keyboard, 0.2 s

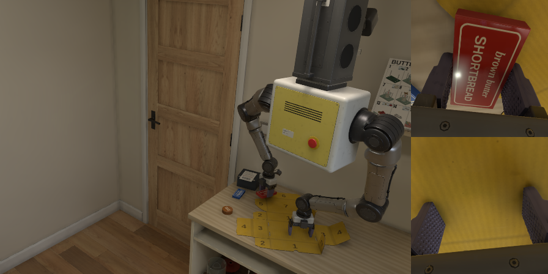R 528 1061 1424, 0 100 0, 100 0 -8, 89. L 405 1025 1733, 0 100 0, 52 0 -86, 55. Base. Camera 1076, 2 38 93, 100 -6 0

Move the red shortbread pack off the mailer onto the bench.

L> a49 r4 s22 x3
